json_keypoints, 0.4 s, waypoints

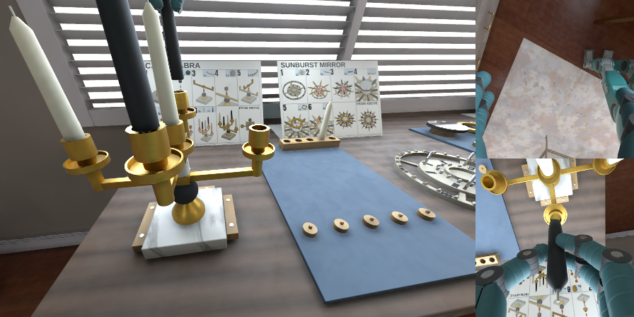R 511 -149 349, 0 0 -100, 53 85 0, 6, tips 0 -13 145, 12 9 146, -12 11 147. L 221 468 396, 0 0 -100, 0 -100 0, 126, tips 0 75 145, 12 -74 147, -12 -74 147. Base. Head -34 30. Camera 182 -51 277, 72 -48 -50, -56 -83 0
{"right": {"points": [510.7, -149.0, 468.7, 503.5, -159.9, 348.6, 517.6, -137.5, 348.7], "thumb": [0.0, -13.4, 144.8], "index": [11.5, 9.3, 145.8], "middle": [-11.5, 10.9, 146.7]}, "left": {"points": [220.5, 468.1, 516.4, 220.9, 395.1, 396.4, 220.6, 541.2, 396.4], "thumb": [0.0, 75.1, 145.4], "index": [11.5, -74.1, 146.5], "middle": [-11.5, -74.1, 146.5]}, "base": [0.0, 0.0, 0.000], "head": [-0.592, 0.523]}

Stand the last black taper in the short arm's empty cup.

{"right": {"points": [508.4, -146.0, 458.2, 502.6, -153.9, 338.2, 513.2, -136.9, 338.3], "thumb": [0.0, 0.3, 138.8], "index": [11.5, -0.2, 142.0], "middle": [-11.5, -2.6, 140.7]}, "left": {"points": [220.7, 468.2, 516.3, 221.0, 395.1, 396.3, 220.7, 541.2, 396.3]}, "base": [0.0, 0.1, 0.000]}
